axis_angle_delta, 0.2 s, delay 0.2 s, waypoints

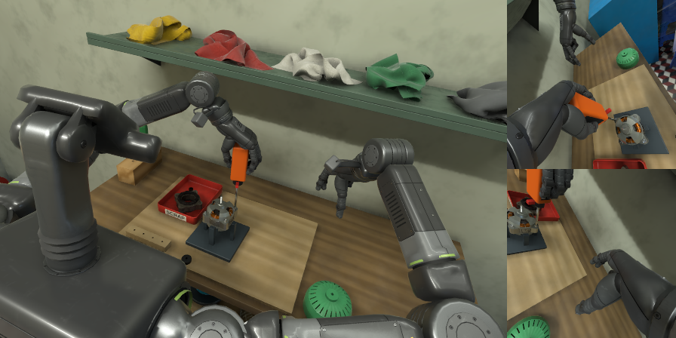R 498 -323 255, 0 0 -100, 82 57 0, 91, tips 15 -6 124, 23 100 126, 6 100 125, -10 41 66, -22 39 60. L 477 -71 277, 4 3 -100, -26 97 2, 36, tips 7 -23 123, 22 -75 125, 5 -74 126, -13 -73 122, -28 -72 109. Base. Camera -126 -300 711, 79 24 -56, 36 -93 11

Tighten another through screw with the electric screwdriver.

right position: 0.0 0.0 0.0; rotation: 0.81 -0.04 0.59 0.3; thumb: 0.0 0.0 0.0; index: 0.0 -0.1 0.0; middle: 0.0 0.0 0.0; ring: 0.0 0.0 0.0; little: 0.0 0.0 0.0
left position: -0.5 0.0 0.9; rotation: 1.00 0.01 -0.02 0.2; gripper: 2.1; thumb: 0.7 -3.8 -1.5; index: -0.2 1.9 -0.5; middle: 0.0 1.5 -0.5; ring: 0.1 0.6 -0.1; little: 0.0 0.0 0.0
base: 0.1 0.0 0.0
